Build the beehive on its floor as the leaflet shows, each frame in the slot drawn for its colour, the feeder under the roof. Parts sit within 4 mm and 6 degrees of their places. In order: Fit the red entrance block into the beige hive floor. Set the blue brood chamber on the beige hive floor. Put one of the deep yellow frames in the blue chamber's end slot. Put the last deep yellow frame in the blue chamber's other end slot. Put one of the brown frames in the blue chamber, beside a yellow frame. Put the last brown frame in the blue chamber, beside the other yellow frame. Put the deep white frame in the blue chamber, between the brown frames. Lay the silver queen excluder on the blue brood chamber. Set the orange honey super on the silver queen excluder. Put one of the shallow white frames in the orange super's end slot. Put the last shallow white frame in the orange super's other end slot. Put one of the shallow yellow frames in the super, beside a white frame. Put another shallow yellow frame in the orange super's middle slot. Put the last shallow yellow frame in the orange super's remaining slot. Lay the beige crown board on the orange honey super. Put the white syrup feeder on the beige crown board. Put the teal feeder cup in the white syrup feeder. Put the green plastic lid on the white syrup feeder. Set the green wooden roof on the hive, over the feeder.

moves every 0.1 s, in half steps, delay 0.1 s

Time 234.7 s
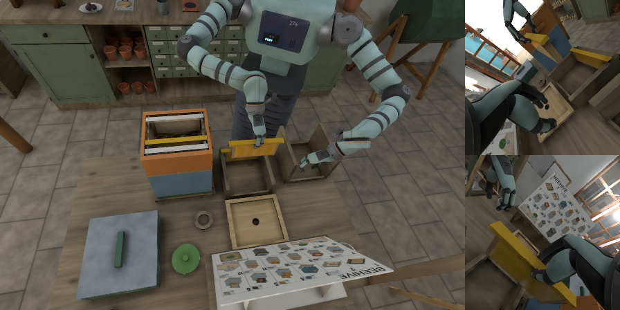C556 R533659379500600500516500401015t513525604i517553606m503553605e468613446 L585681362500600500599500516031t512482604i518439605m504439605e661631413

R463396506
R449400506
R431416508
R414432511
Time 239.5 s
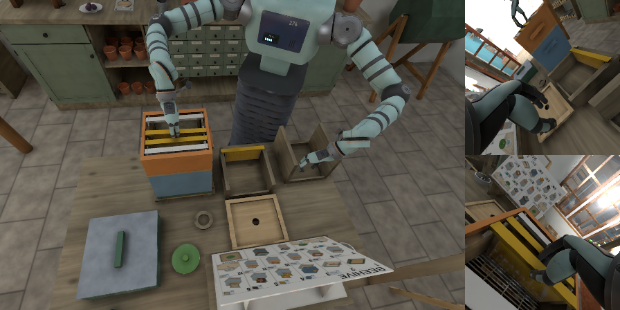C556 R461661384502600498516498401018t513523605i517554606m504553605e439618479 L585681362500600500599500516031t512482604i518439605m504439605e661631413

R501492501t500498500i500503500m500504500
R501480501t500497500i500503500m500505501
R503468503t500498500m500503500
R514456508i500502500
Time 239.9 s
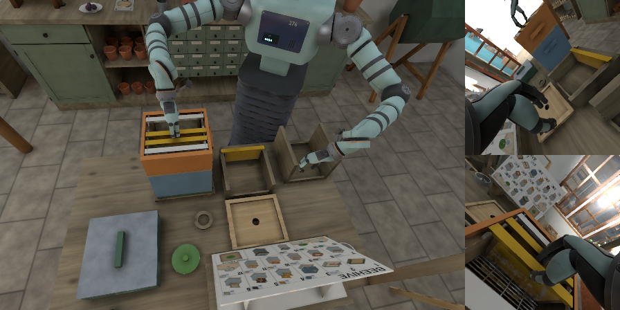C556 R461658384502600499516499401024t513521605i518557606m504558605e439617479 L585681362500600500599500516031t512482604i518439605m504439605e661631413

R530448515
R553460523
R575478532
R588496536
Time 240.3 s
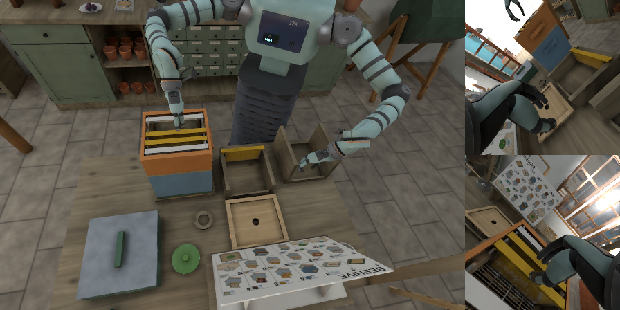C556 R469650387501600498516498401026t513520604i518559606m504559605e438612480 L585681362500600500599500516031t512482604i518439605m504439605e661631413

R594506536
R595514537500500500500
R594520538
R591524539
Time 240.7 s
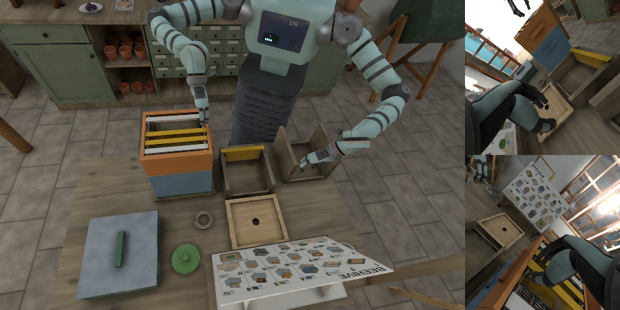C556 R490652395501600498515498401026t513520604i518559606m504559605e440614476 L585681362500600500599500516031t512482604i518439605m504439605e661631413

R588530536
R587540534503500500500
R582548533
R575556532
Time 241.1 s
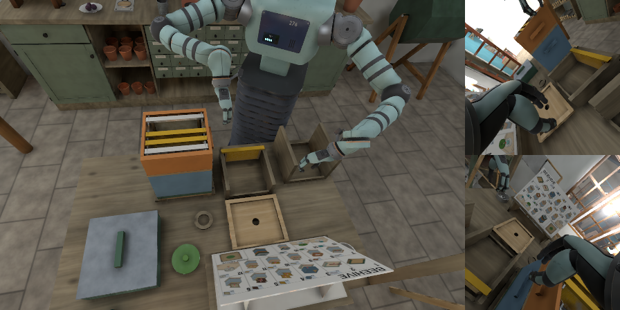C556 R507659402501600499515499401026t513520604i518559606m504559605e444618471 L585681362500600500599500516031t512482604i518439605m504439605e661631413

R568566530
R558576526
R548582522
R537588517
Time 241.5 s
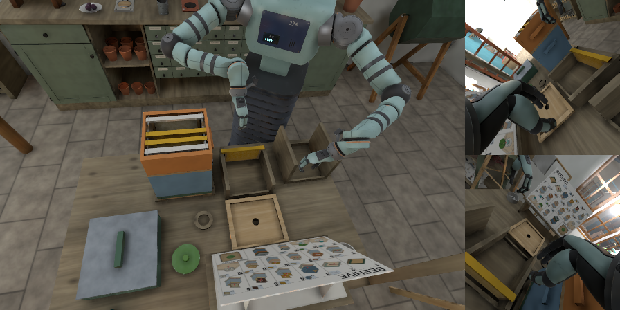C556 R524677408501600499515499401026t513520604i518559606m504559605e454635465 L585681362500600500599500516031t512482604i518439605m504439605e661631413

R527592512
R517594511
R510592507499500501500
R504582504
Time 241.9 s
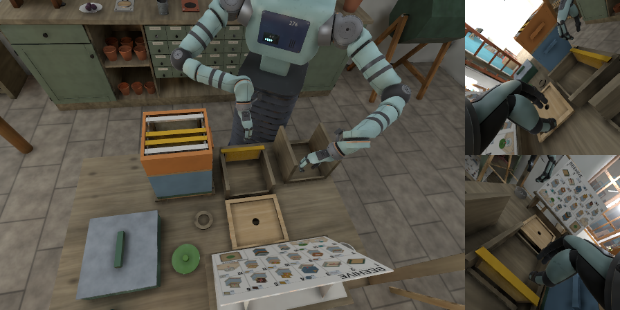C556 R529695410501600500515500401026t513520604i518559606m504559605e459645468 L585681362500600500599500516031t512482604i518439605m504439605e661631413

R499566501500500500500
R496552501
R497536503e507508504
R499518504
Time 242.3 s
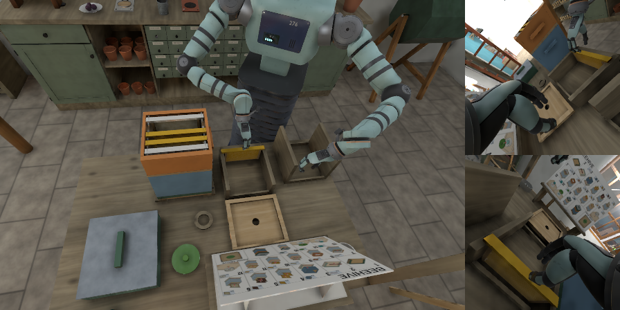C556 R530711410500600500515500401026t513520604i518559606m504559605e463653471 L585681362500600500599500516031t512482604i518439605m504439605e661631413

hold
hold
R499496501
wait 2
R499496501
hold
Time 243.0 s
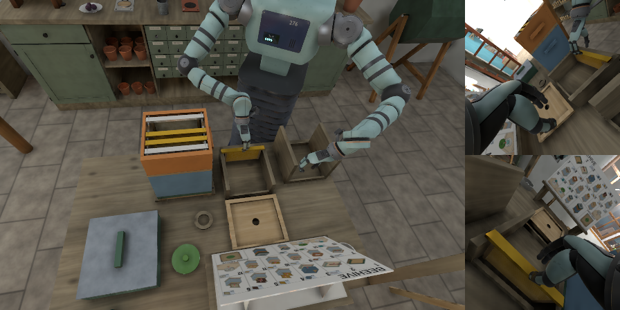C556 R529714410500600500515500401026t513520604i518559606m504559605e463653471 L585681362500600500599500516031t512482604i518439605m504439605e661631413

R499496501
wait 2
R499514504
R497532506
R497532506
R499524504500498500500
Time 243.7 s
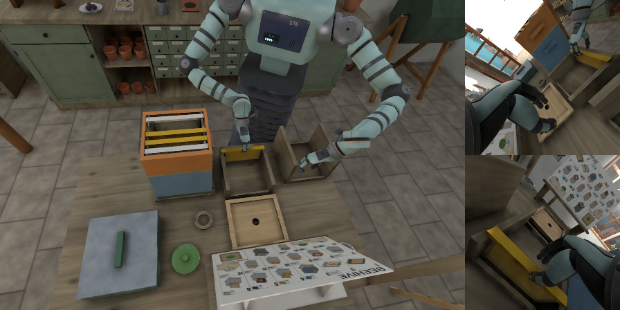C556 R529718411500600500515500401026t513520604i518559606m504559605e464655473 L585681362500600500599500516031t512482604i518439605m504439605e661631413

R497512503
R499502501
hold
hold
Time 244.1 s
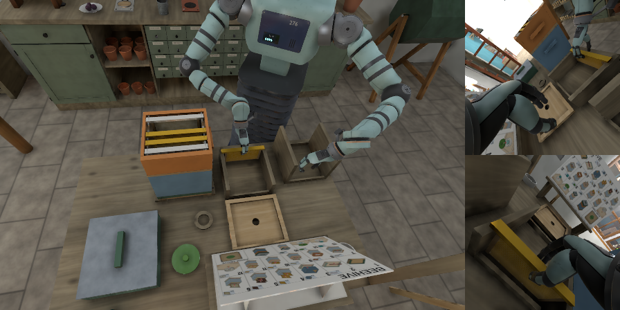C556 R529721411500600500516500401026t513520604i518559606m504559605e465656473 L585681362500600500599500516031t512482604i518439605m504439605e661631413

Rt500503500i500496500m500498501
Rt500505500i500494500m500496501
Rt500505500i500494500m500496500
Rt500505500i500493500m500494500
Rt499500500i500499500m500494500
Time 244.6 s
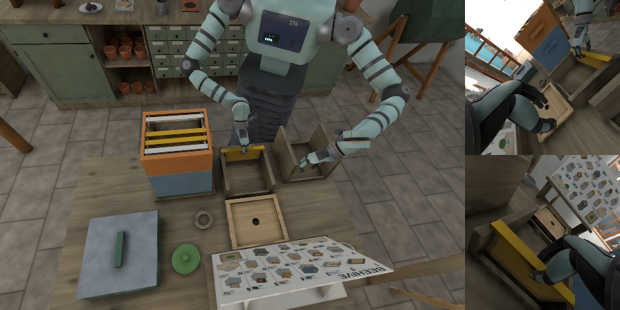C556 R529721411500600500516500401018t513524605i518554606m504555605e465656473 L585681362500600500599500516031t512482604i518439605m504439605e661631413

Rt500499500i500500499m500497500
Rt501507498i500494498m500499499
Rt501514496i500490497m500499498
R499496504t502518495i499488497m500497498
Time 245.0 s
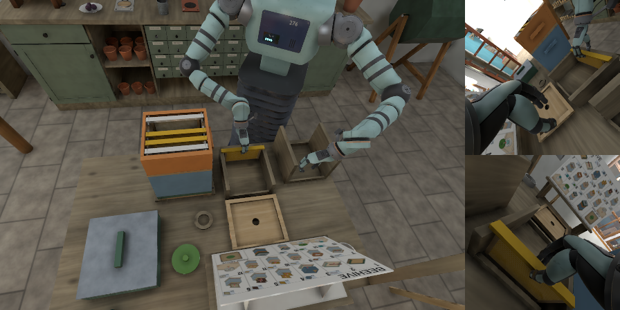C556 R529721411500600500516500401017t513524605i518553605m503553606e465656473 L585681362500600500599500516031t512482604i518439605m504439605e661631413

R499480501m500496498
R499460501t501515495i499488496
R500440503
R499420501e480468483
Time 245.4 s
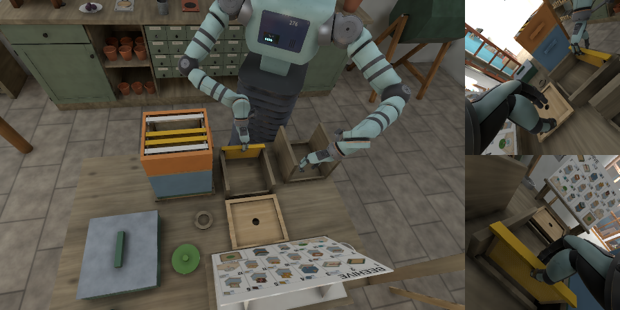C556 R529716411500600500516500401015t513525604i517553606m503554605e464654473 L585681362500600500599500516031t512482604i518439605m504439605e661631413

R499404501e479458476
R500396503e480454475
R501390501e483452475
R499390501e486448472
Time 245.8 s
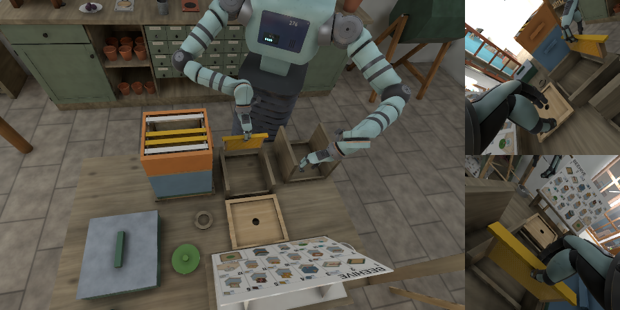C556 R529695411500600500516500401015t512525604i517552606m503554605e459646469 L585681362500600500599500516031t512482604i518439605m504439605e661631413

R500388503e485442469
R500388503e490438468
R499390501e491432469
R496390501
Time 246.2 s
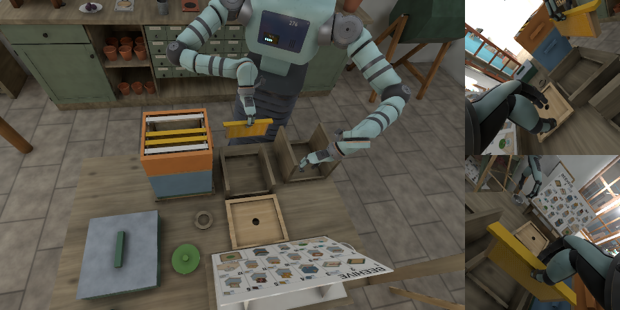C556 R529668411500600500516499401015t512525604i517552606m503554605e455631461 L585681362500600500599500516031t512482604i518439605m504439605e661631413

R490390499
R480390497
R467396496
R453402491
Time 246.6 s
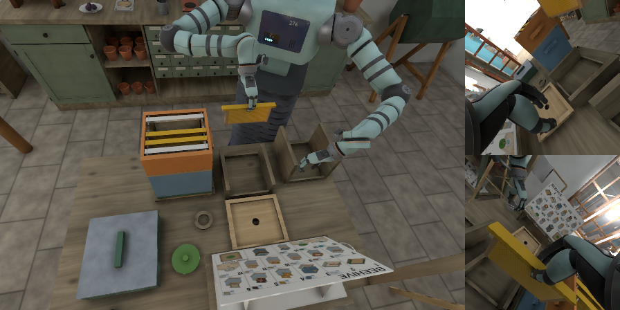C556 R525645410500600500516500401015t512525604i517552606m503554605e451613459 L585681362500600500599500516031t512482604i518439605m504439605e661631413

R435414487
R419430483
R408450480t503515495e467488548
R401470479e468508550
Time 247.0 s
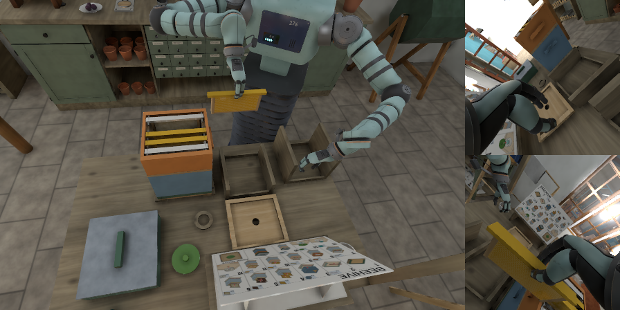C556 R511632406500600500516500401015t512525604i517552606m503554605e445605466 L585681362500600500599500516031t512482604i518439605m504439605e661631413

R399486477e472512548
R395496476
R396502477
R399506477
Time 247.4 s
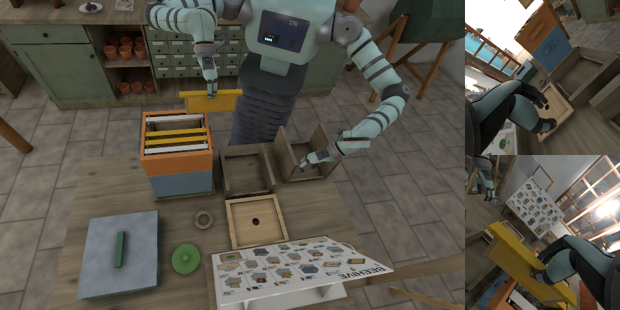C556 R485630400501600500516500401015t513525604i518552606m503553605e438608479 L585681362500600500599500516031t512482604i518439605m504439605e661631413

R402506477
R406508478
R419510483
R435512487
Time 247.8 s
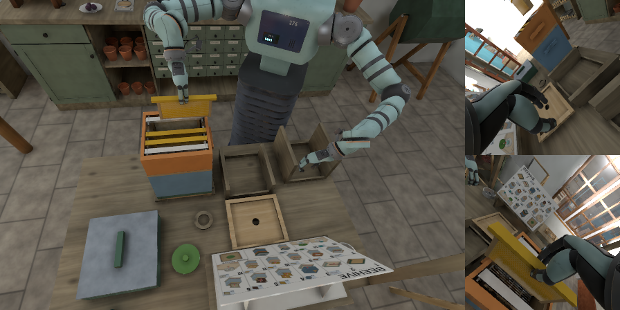C556 R465632395501600500516500401015t513525604i518552606m503553605e436610483 L585681362500600500599500516031t512482604i518439605m504439605e661631413

R460514492
R480516497
R493510501
hold
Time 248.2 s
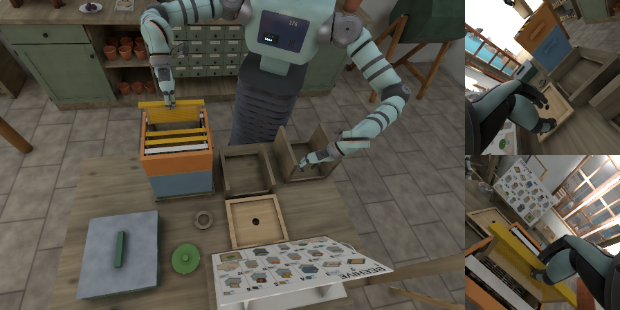C556 R459636393501600500516500401015t513525604i518552606m503553605e436612484 L585681362500600500599500516031t512482604i518439605m504439605e661631413

R501496501
hold
R501500501
R503520500500502500500
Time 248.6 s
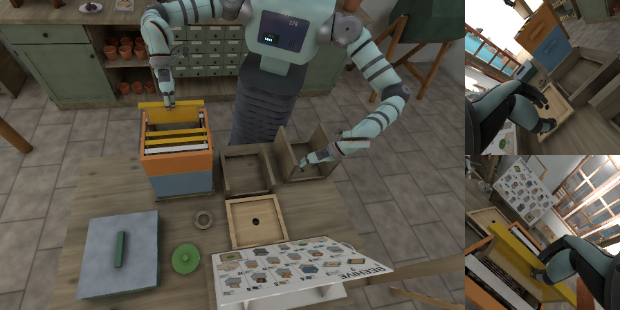C556 R459636393500600500516500401015t513525604i518552606m503553605e436612484 L585681362500600500599500516031t512482604i518439605m504439605e661631413

R504542499500504497500
R503558500
R501570501
R501568501
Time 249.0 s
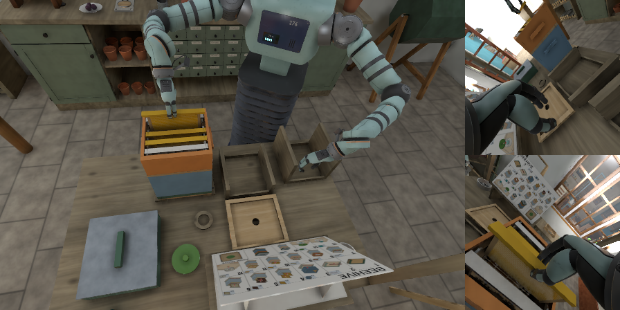C556 R459647392502600500514500401015t513525604i518552606m503553605e437617485 L585681362500600500599500516031t512482604i518439605m504439605e661631413

R500556503
R500542503e507532501
R503528503
R503512503500500500500
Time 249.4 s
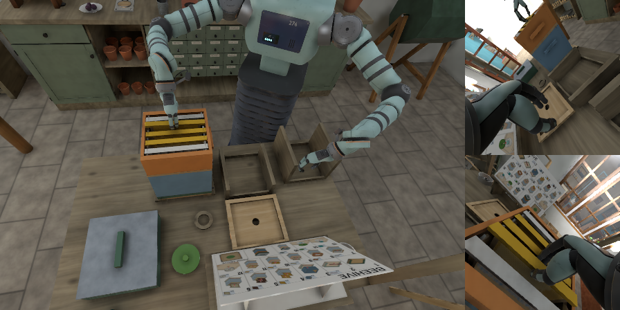C556 R459660392502600500514500401015t513525604i518552606m503553605e438626486 L585681362500600500599500516031t512482604i518439605m504439605e661631413

R501500501
hold
hold
R500500503t501508498i500494498m500499499
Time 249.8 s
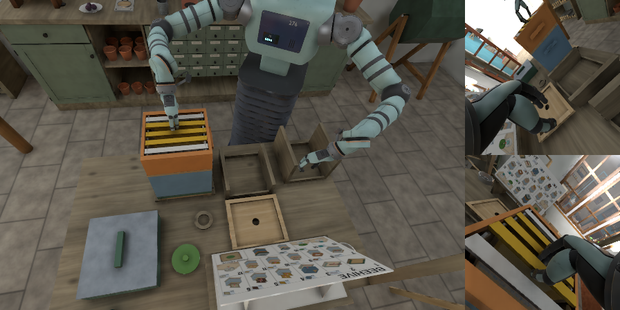C556 R459660392502600500514500401015t513525604i517552606m503553605e438626486 L585681362500600500599500516031t512482604i518439605m504439605e661631413

R500502503t500501500i500500501m500501500 L500500503
Rt500499500i500501500 L500498503
R501498501t500499500i500502500m500502501
Rt500498499i500502499m500503500 L500494500
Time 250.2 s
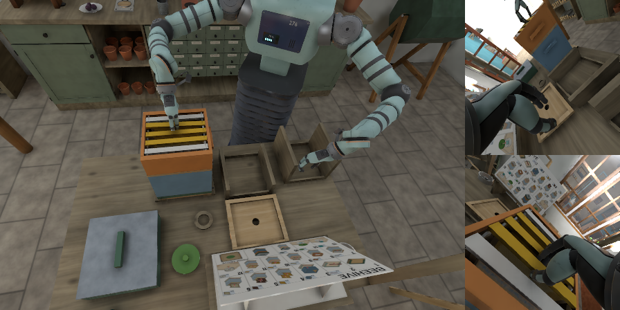C556 R459661392502600500514500401018t513522605i518554606m503553604e438626486 L585681363500600500599500516031t512482604i518439605m504439605e661631413

R500494500t500498500i500503500m500504501 L499492501
R500482503t500497500i500503500m500505501 L492478506
R501466504m500505501 L479460510
R504446516t500499500i500503500m500501500 L462444516
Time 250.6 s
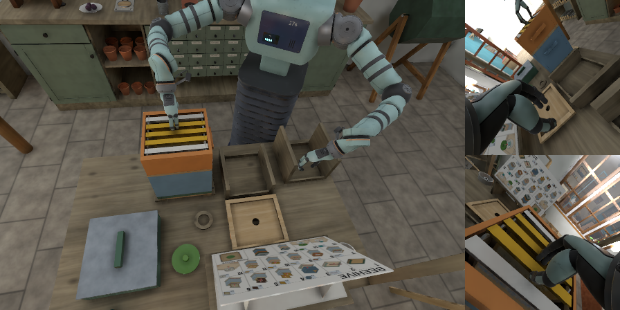C556 R459657392502600500514500401025t512520604i518557606m503558605e438624486 L582677363500600500599500516031t512482604i518439605m504439605e661629412

R506432528 L451436522
R508424538t500501500i500501500 L444434523
R510418544 L442436525
R510426544501500501500 L447442523
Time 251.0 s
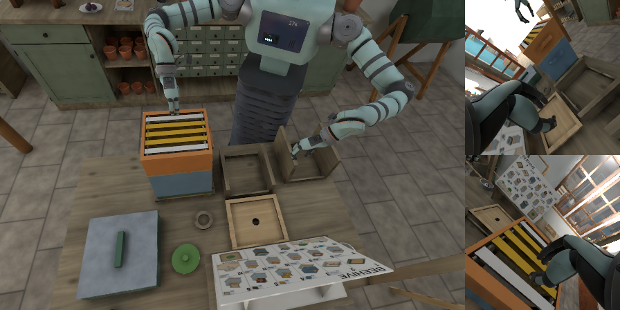C556 R461644398501600500514500401026t512520604i518559606m503558605e435618489 L572665367500600500599500516031t512482604i518439605m504439605e657625408

R512438539 L454454519
R510456532i500500499 L465472516
R507472524500500500500 L475484512
R504486516 L486492506
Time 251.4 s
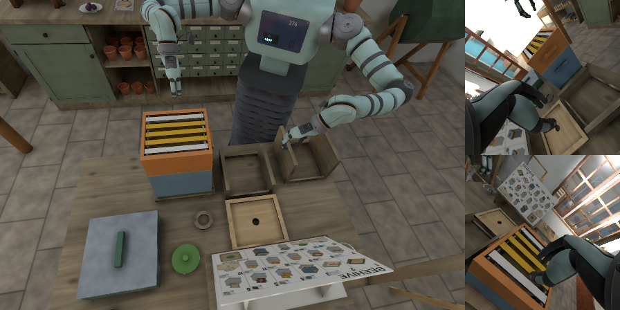C556 R462633406500600500514500401025t513521604i518558605m503558605e433609494 L562657371500600500599500516031t512482604i518439605m504439605e651621404

hold
hold
R501498501
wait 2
R503498503 L503498503
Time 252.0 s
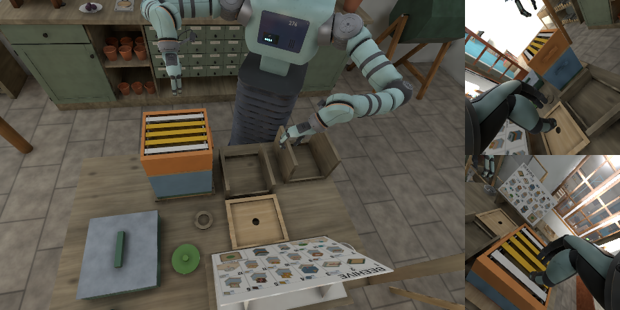C556 R463632407501600500514500401025t513521604i518558605m503558605e432608496 L561657371500600500599500516031t512482604i518439605m504439605e650621403

L504498501
hold
hold
hold
B499501496
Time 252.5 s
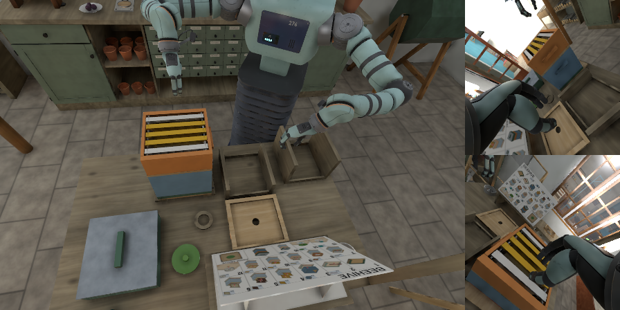C556 R463632407501600500514500401025t513521604i518558605m503558605e432608496 L561657371500600500599500516031t512482604i518439605m504439605e650621403

B495505483
B491510465
B487514450
B485517442
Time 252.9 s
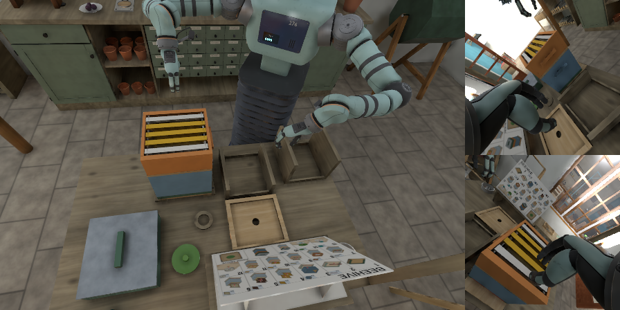C556 R459632416501600500506500400025t513521604i518558605m503558605e437607511 L555657373500600500600500508031t512482604i518439605m504439605e646621398

B484518438
B485517441
B487515451
B491510466
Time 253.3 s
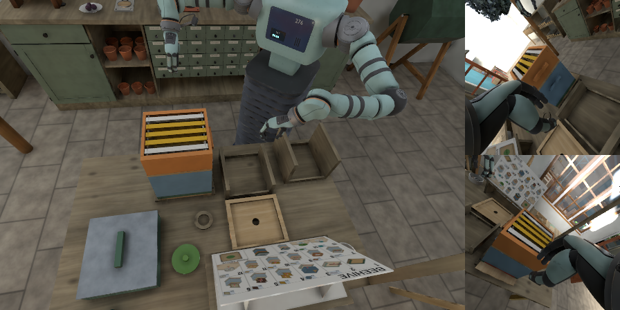C556 R457632441500600500489500401025t513521604i518558605m503558605e451608536 L543656381500600500600500490031t512482604i518439605m504439605e636621388

B496504483
hold
hold
hold
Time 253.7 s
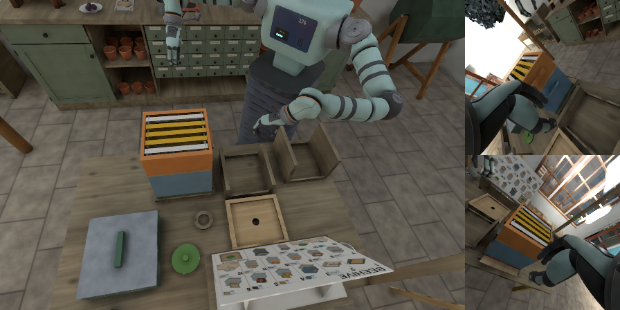C556 R456632446501600500484500401025t513521604i518558605m503558605e453608540 L539657382500600500599500486031t512482604i518439605m504439605e634621387

hold
hold
L506496503
hold
